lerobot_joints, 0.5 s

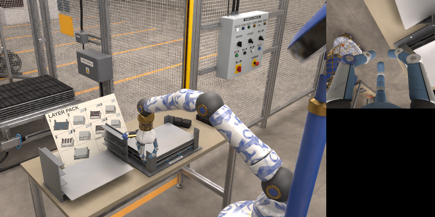R joints -9 49 -4 66 2 64 66, 649 65 955, 3 -1 -100, 49 -87 3, 28, tips 0 -21 146, 23 13 146, -16 10 147. Torso joints 554. Base. Camera -293 850 1773, 66 -62 -43, -68 -73 1
{"j1.pos": -8.6, "j2.pos": 48.7, "j3.pos": -3.6, "j4.pos": 66.3, "j5.pos": 1.9, "j6.pos": 63.5, "j7.pos": 66.1, "grip.pos": 20, "thumb_x.pos": 0.0, "thumb_y.pos": -21.3, "thumb_z.pos": 146.4, "index_x.pos": 23.0, "index_y.pos": 13.4, "index_z.pos": 146.3, "middle_x.pos": -16.1, "middle_y.pos": 9.6, "middle_z.pos": 146.8, "t1.pos": 554.4, "forward.pos": 0.0, "left.pos": 0.0, "turn_left.pos": 0.0}

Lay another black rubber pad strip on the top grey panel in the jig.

{"j1.pos": -8.2, "j2.pos": 50.0, "j3.pos": -3.0, "j4.pos": 63.5, "j5.pos": 2.5, "j6.pos": 66.2, "j7.pos": 65.6, "grip.pos": 20, "thumb_x.pos": 0.0, "thumb_y.pos": -21.2, "thumb_z.pos": 146.4, "index_x.pos": 22.7, "index_y.pos": 13.1, "index_z.pos": 145.5, "middle_x.pos": -17.0, "middle_y.pos": 9.3, "middle_z.pos": 147.1, "t1.pos": 554.4, "forward.pos": 0.4, "left.pos": -0.4, "turn_left.pos": 0.0}
